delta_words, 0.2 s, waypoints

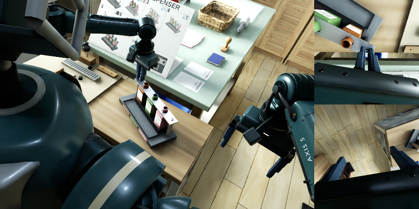R 292 456 337, 0 100 0, -79 0 61, 110. L 35 612 786, 2 100 1, -72 1 70, 8. Base. Camera 1536, 11 69 72, 99 -16 0

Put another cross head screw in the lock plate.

R left 1 up 1 away 1 tipaway 0 L left 2 down 2 tipaway 1 cw 55 tipleft 1 close 3 B500499500
